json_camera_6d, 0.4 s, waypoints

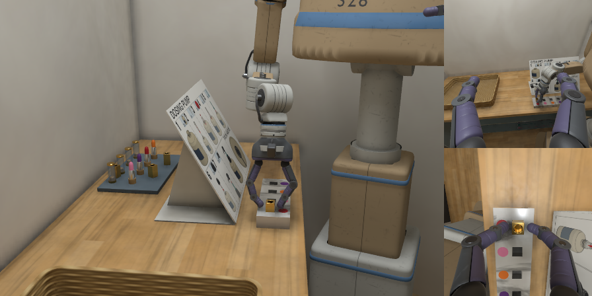R 111 123 1065, -3 100 7, -99 -4 17, 29, tips 0 -23 146, 0 23 146. L 369 -228 779, -97 10 21, 18 -27 95, 126, tips 0 75 146, 0 -74 147. Base. Camera 1354, -1 -95 -30
{"right": {"position": [0.111, 0.123, 1.065], "rotation": [-0.170, 0.067, -0.983, -0.985, -0.040, 0.167], "gripper": 0.029, "thumb": [0.000, -0.023, 0.146], "index": [0.000, 0.023, 0.146]}, "left": {"position": [0.369, -0.228, 0.779], "rotation": [-0.153, -0.957, -0.245, 0.177, -0.271, 0.946], "gripper": 0.126, "thumb": [0.000, 0.075, 0.146], "index": [0.000, -0.074, 0.147]}, "base": [0.000, 0.000, 0.000]}

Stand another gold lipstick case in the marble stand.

{"right": {"position": [0.051, 0.142, 0.930], "rotation": [-0.051, -0.173, -0.984, -0.999, -0.002, 0.052], "gripper": 0.031, "thumb": [0.000, -0.024, 0.146], "index": [0.000, 0.024, 0.146]}, "left": {"position": [0.369, -0.228, 0.779], "rotation": [-0.153, -0.958, -0.244, 0.177, -0.269, 0.947], "gripper": 0.126, "thumb": [0.000, 0.075, 0.146], "index": [0.000, -0.074, 0.147]}, "base": [0.000, 0.000, 0.000]}
